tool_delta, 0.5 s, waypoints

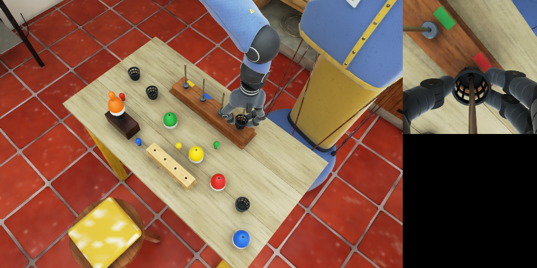R 158 892 534, 0 100 0, 100 0 5, 35, tips 0 -30 176, 15 28 178, -15 28 178. Base. Camera 992, 2 88 47, 100 -2 0

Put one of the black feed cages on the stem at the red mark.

R501501503500500500512t500493500i500506500m500506500 B500500500
